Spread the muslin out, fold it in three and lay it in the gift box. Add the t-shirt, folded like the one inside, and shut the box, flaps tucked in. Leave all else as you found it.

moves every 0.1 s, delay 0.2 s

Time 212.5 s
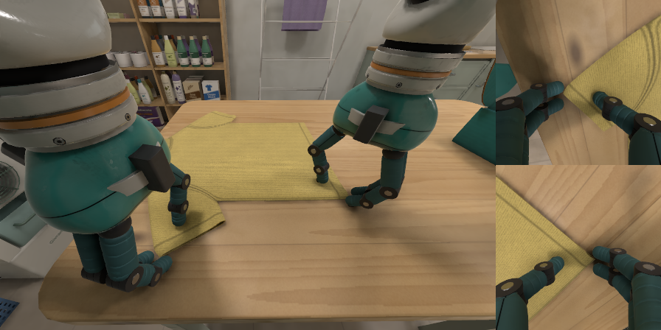C540 R538550295498600503571503430034t500474645i512525646m488525646e609469280 L478549276501600503522497597034t500526645i512475647m488475646e404487281 E500540

Re499498501
L500503500
Rm500500501
hold
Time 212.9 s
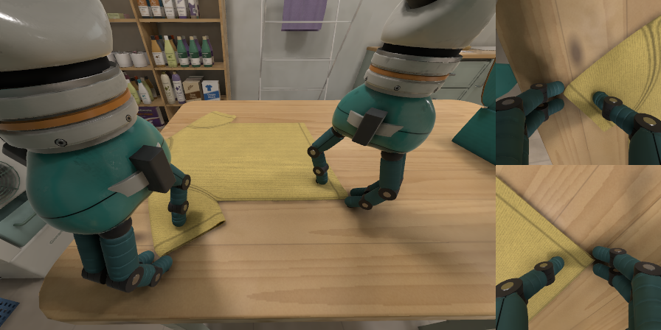C540 R538550295498600502571503430034t500474645i512525646m488525646e609469280 L478549276501600503522497597034t500526645i512475646m488475646e404487281 E500540

hold
R500502501 Lm500500501
Rm500500501
hold
Li500499501m500499501
hold
Lt500500501
Rt500504501i500497501m500496501 Lt500496501i500503501m500503501
Rt500504500i500496500m500495500 L500503502t500495500i500505500m500504500
R499503502t500505500i500495500 Lt500494500m500505500
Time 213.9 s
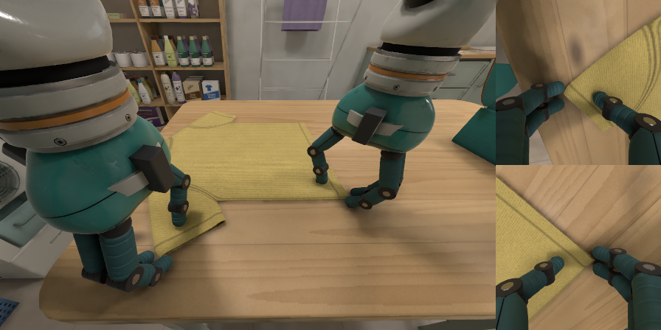C540 R538550296498600502571503430034t500474645i512525646m488525646e609469280 L478549276501600503522497597034t500526646i512475646m488475646e404487281 E500540

R498503503t500506500i500495500m500494500 L500504504t500493500i500506500m500506500
R498502503i500495500 L500503504t500494500i500505500m500505500
R498502503t500505500i500495500m500495500 L500503503t500494500i500505500m500505500
R498502502t500506500i500495500m500495500 L500504502t500494500i500505500m500505500
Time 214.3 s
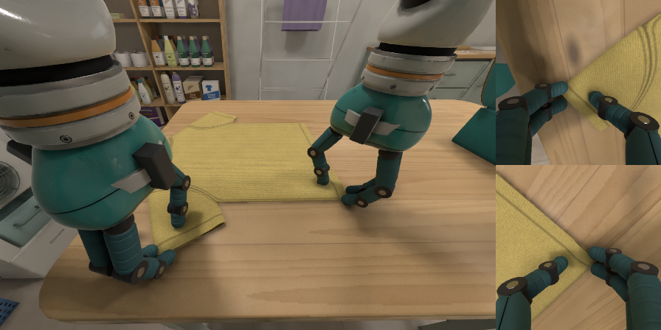C540 R537550296498600502571503430024t500480646i512520647m488521646e608469280 L479549277501600503522496597023t500520646i512480647m488480647e404487281 E500540

R498502502t500505500i500495500m500495500 L500503502t500494500i500505500m500505500
R499502502t500505500i500495500m500495500 L500503502t500499500i500505500m500505500
R499502502t500505500i500495500m500495500 L500504502t500501500i500505500m500505500
R499502501t500505500i500495500m500495500 L500503502i500505500m500505500
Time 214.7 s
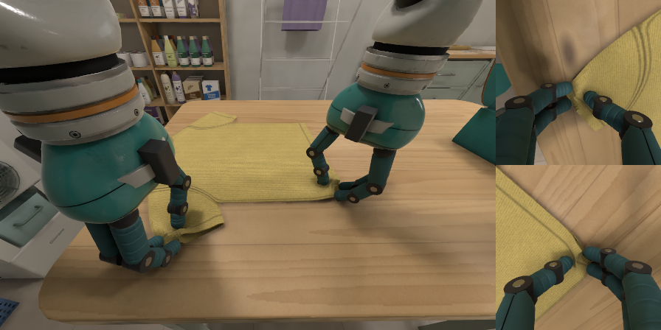C540 R536550297497600503571504430013t500486646i512514647m488516646e608469281 L479549278501600504522496597012t500514646i512486647m488485647e404487281 E500540

Rt500505500i500495500m500495500 Li500505500m500505500
Rt500505500i500495500m500495500 L500503501i500505500m500505500
Rt500505500i500494500m500495500 Li500505500m500505500
R501503500t500505500i500494500m500495500 Li500505500m500505500
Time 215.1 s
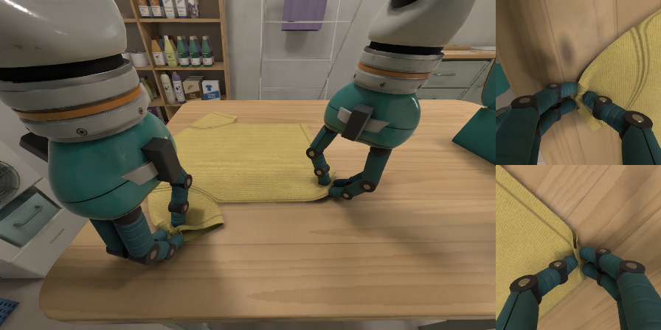C540 R536550298497600503571504430002t500491646i512509647m488511647e607469281 L479549278501600503522496597006t500514645i512491647m488491647e404487281 E500540

Rt500500499i500493500m500494500 Li500505500m500505500
Rt500500499m500494499 Li500505500m500505500
Ri500494498m500493499 Lt500500501i500501500m500501500
Rt500506498i500494497m500496498 Lt500492497i500506497m500505497
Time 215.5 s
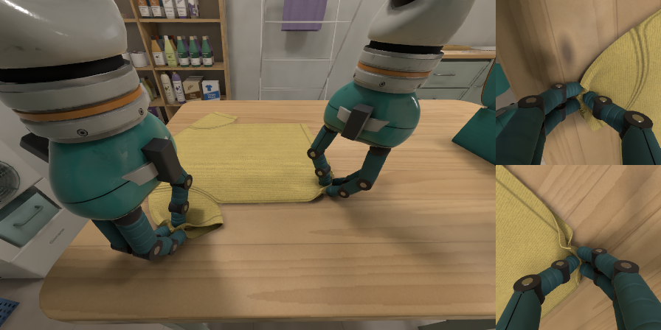C540 R536550298497600503571504430000t500491646i512506648m488507648e607469281 L479549278501600504522496597001t500514645i512496647m488496647e404487281 E500540

Rt500514494i500488494m500491495 Lt500484493i500512494m500511494
Rt500521489i500483491m500485492 Lt500480490i500516491m500515492
Rt500523488i500481490m500483491 Li500515492
hold
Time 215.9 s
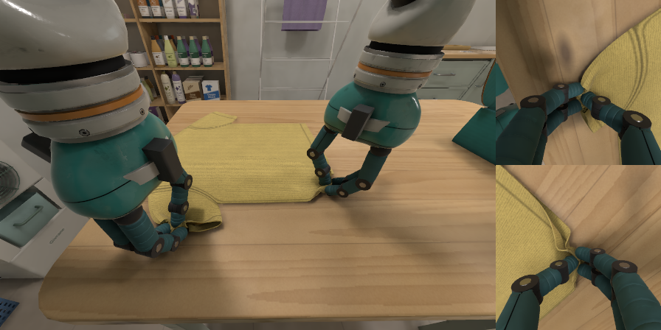C540 R536550297497600503571504430000t500491646i512504648m488505647e607469281 L479549279501600504522496597000t500511644i512499646m488499645e404487281 E500540

hold
R501499500499505500500 L500495500499499500500
R500496500499509500500 L500488501499497500500
R500495501500511500500 L500484504500497500500
R500495501500510500500 L500485504500497500500
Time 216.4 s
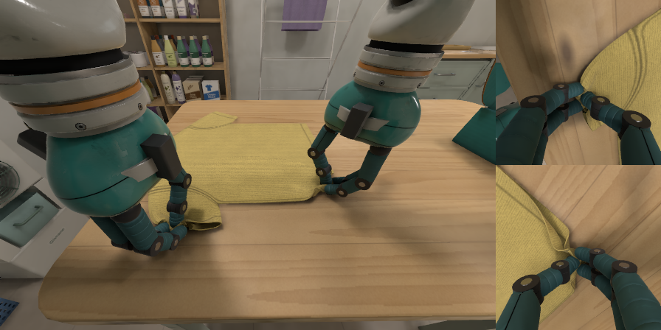C540 R536550297497600502568503427000t500493645i512504647m488505647e607469281 L479547279501600503521497598000t500511644i512499646m488499645e404487281 E500540

R500496502499510500500 L500486505500497500500
R500496502499511500500 L500487507499497500500
R500496502500511500500 L500487508499497500500
R500496503500510500500 L500488509500497500500
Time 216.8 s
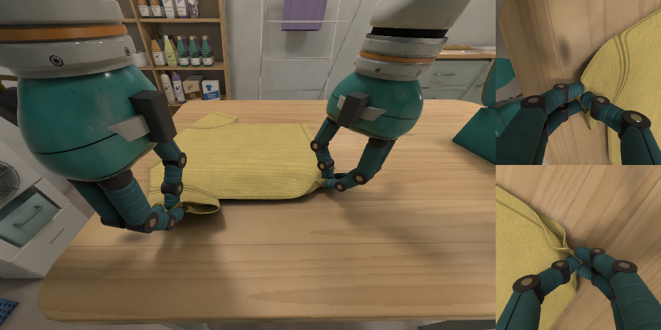C540 R536548298498600502555503417000t500493645i512504647m488505647e607469281 L479541281501600503516497599000t500511644i512499646m488499645e404483282 E500540

R499497503500510500500 L500489510500497500500
R499497503500510500500 L500489511499497500500
R500497504499510500500 L500490513500497500500
R500497504499510500500 L500490514500497500500
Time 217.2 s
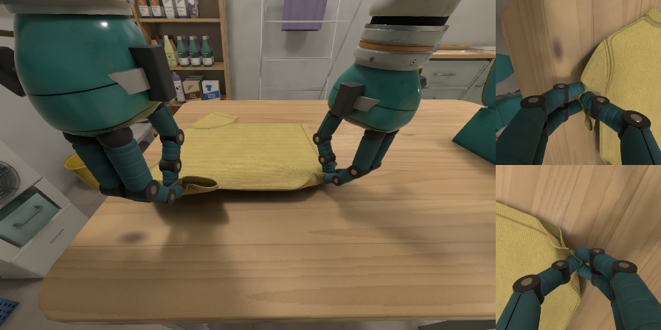C540 R535546299498600502542503409000t500493645i512504647m488505647e607469281 L479536285500600503512497599000t500511644i512499646m488499645e404479283 E500540

R500497504500511500500 L500491515500497500500
R500497504500511500500 L500492515500497500500
R500498505500510501500 L500493516500497500500
R499498505500510501500 L500494517500497500500
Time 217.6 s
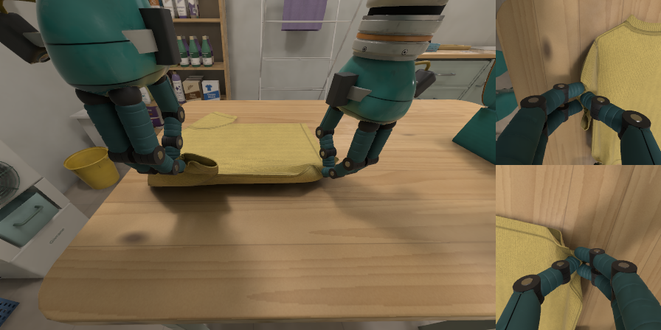C540 R536544301499600502527502404000t500493645i512503647m488505647e606468282 L479531291500600502507498600000t500511644i512499646m488499645e404476284 E500540

R500499505500510500500e498497502 L500496517500497500500
R500499505500510500500 L500497517500497500500e503494502
R499499505500511500500 L500497517500497500500
R499498505500510500500 L500497517500497500500
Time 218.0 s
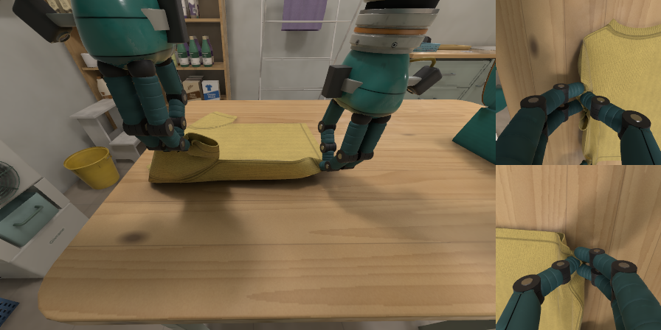C540 R535544303499600502512502401000t500493645i512503647m488505647e606468282 L479529298500600502503498600000t500511644i512499646m488499645e405475285 E500540

R500500503499506500500 L500500510
hold
hold
hold
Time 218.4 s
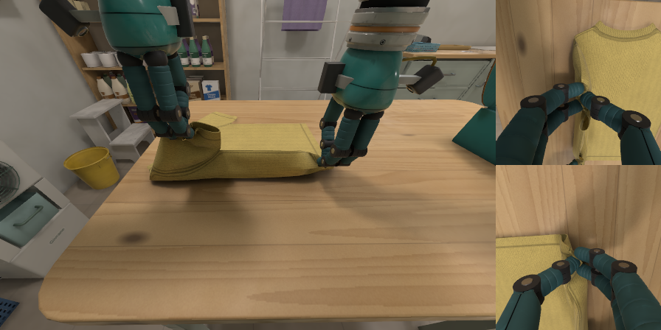C540 R535543305499600501500501400000t500493645i512503647m488505647e605468282 L479528304500600502500498600000t500511644i512499646m488499645e406473285 E500540

hold
hold
R500500502500504500500 L500501508500499500500
R500500504500509500500 L500501516500497500500
R499501505500511500500 L500501518499497500500
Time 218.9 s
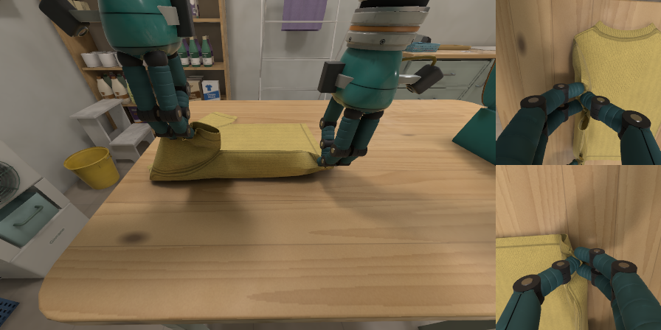C540 R535543305499600501500501400000t500493645i512503647m488505647e605468282 L479528304500600502500498600000t500511644i512499646m488499645e406473285 E500540

R499501505500510500500 L500502518499497500500
R500500506500510500500 L500504517500497500500
R500500506500511500500 L500505517501497500500
R500501505500511500500 L500505516501497500500
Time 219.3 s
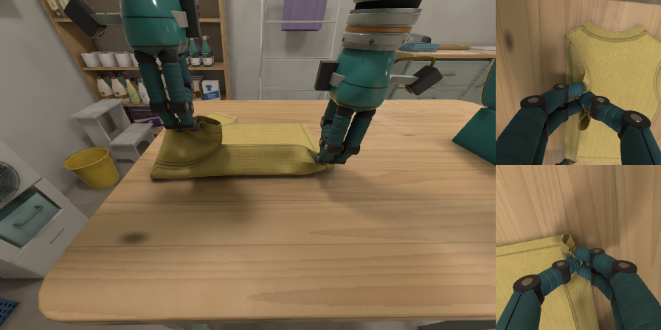C540 R535543307499600501486501401000t500494645i512503647m488505646e604468283 L479529311500600501495499600000t500511644i512499646m488499645e408473286 E500540

R500502504500510500500 L500506516500497500500
R500502504500510500500 L500507515500497500500
R500502504500510500500 L500508514500497500500
R500502504500510500500 L500509512500497500500
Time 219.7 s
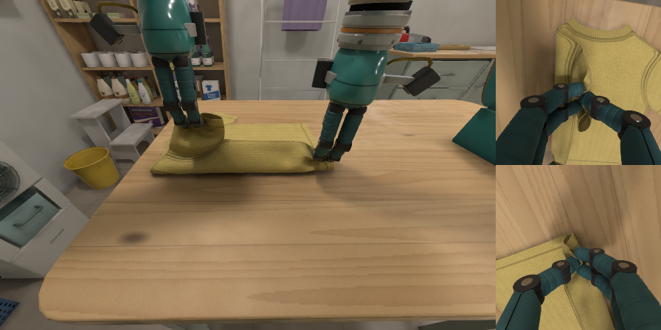C540 R535544309499600501471501404000t500494645i512503647m488505646e604469283 L479531318500600501491499600000t500511644i512499646m488499645e411474287 E500540

R500502504500510500500 L500510512500497500500
R500502503500510500500 L500511511500497500500
R500503503500511500500 L500512509500497500500
R500503503500511500500 L500512508501497500500
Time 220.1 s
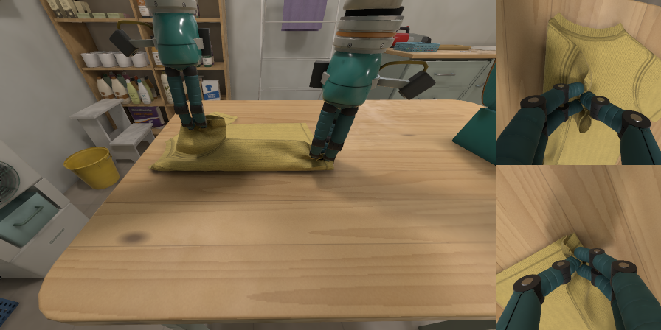C540 R535545311500600501456501410000t500494645i512503647m488505646e603470284 L479535324500600500486500599000t500511644i512499646m488499645e413476288 E500540

R500503502500510500500 L500512507501497500500
R499503502500510500500 L500512506500497500500
R499503501500510500500 L500513505500497500500
R500503501500510500500 L500513503500497500500
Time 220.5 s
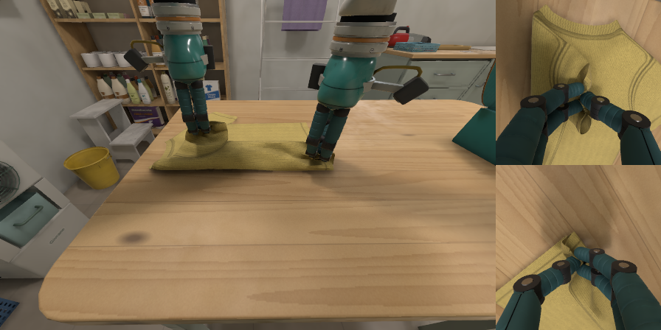C540 R535546312500600501443501418000t500494645i512503647m488504646e602471284 L479540327500600501482499598000t500511644i512499646m488499645e415479289 E500540

R500503500500510500500 L500512502500497500500
R500502500 L500508501
R500501500500502500500
hold
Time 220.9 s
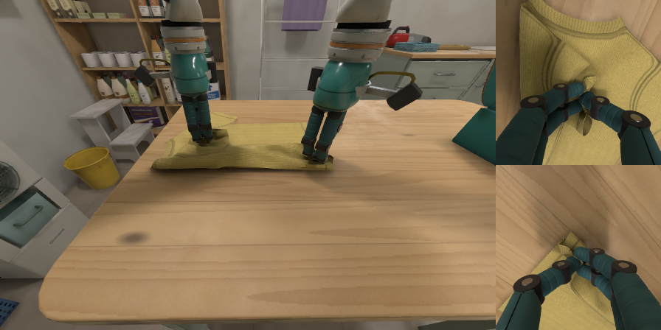C540 R535547313500600501431501428000t500494645i512503647m488504646e602472284 L479546329500600500477500597000t500511644i512499646m488499645e416481288 E500540

hold
R501500499 L500499498
R501499498 L500498496
R500499497 L500498494
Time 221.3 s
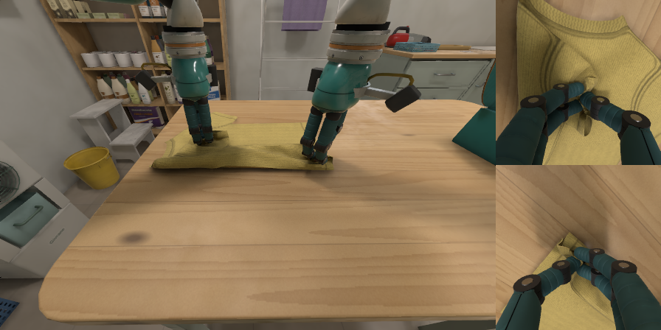C540 R535547313500600501430501429000t500494645i512503647m488504646e602473284 L479546329500600500477500597000t500511644i512499646m488499645e417482288 E500540

R500499497 L500499493
R500500496 L500499493
R500500496 L499500493
R500501496 L500501492499500500500
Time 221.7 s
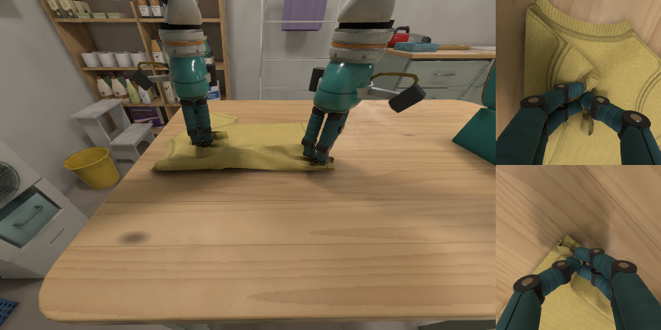C540 R535547312500600501430501429000t500494645i512503647m488504646e602472284 L479546326500600501477499597000t500511644i512499646m488499645e415482288 E500540

R500501496 L500502492
R500501497 L500502494
hold
L500501499
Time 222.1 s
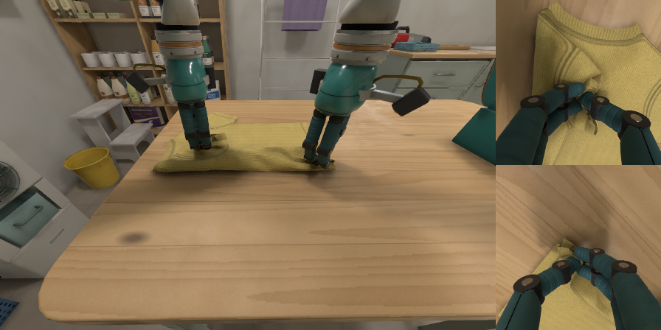C540 R535547310500600501430501429000t500494645i512503647m488504646e603473284 L479546323500600500477500597000t500511644i512499646m488499645e414482287 E500540

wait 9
R501500500t500518489i500483491m500485492 Lt500483492i500514493m500512494
Rt500507494i500495495m500496496 L500500501t500493496i500503497m500501498
R501500501t500490499i500512499m500512499 L500499502t500507500i500486500m500485501
R502499502t500481501i500522500m500520501 L500499502t500515501i500477500m500476501
